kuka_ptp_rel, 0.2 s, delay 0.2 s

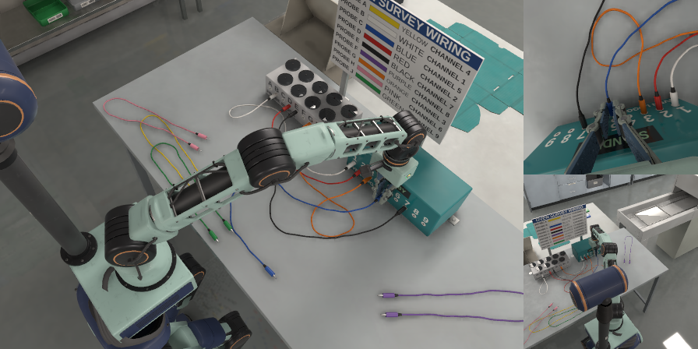R joints 29 52 16 61 -14 69 -13, 628 -226 54, 0 0 -100, 1 100 0, 10. Torso joints 319. Base. Camera -9 -526 1134, 33 43 -84, 78 -63 -2

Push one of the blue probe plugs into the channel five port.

PTP_REL {A1 -0.68, A2 1.80, A3 -0.12, A4 -3.39, A5 -0.08, A6 1.59, A7 -0.13}
GRIP(0.0)
SET_base({forward -0.3, left 0.0, turn_left -0.02})
